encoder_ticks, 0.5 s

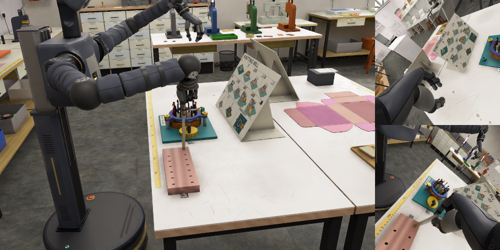R joints 93 60 -83 81 128 -88 -73, 517 -299 184, 0 5 -100, -11 99 5, 0, tips 15 37 124, 16 57 126, 7 44 65, -9 40 58, -21 39 53. L joints 114 68 -86 89 100 -79 -2, 551 375 317, 0 0 -100, -91 42 0, 25, tips 15 -27 124, 24 -67 126, 6 -67 125, -10 -40 66, -22 -39 59. Torso joints 633. Base. Camera 576 -1403 629, -4 91 -41, 100 3 -3
3102,2731,1104,2968,3507,1046,1217,0,15,37,124,16,57,126,7,44,65,-9,40,58,-21,39,53,3343,2821,1070,3057,3188,1147,2028,25,15,-27,124,24,-67,126,6,-67,125,-10,-40,66,-22,-39,59,633,0,0,2048

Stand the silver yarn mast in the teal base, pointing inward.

3213,2698,1094,3013,3467,1142,1508,0,16,50,120,18,43,121,7,44,63,-10,41,57,-21,41,51,3344,2820,1071,3055,3188,1145,2028,25,15,-27,124,24,-68,126,6,-67,125,-10,-40,66,-21,-39,59,632,0,0,2048
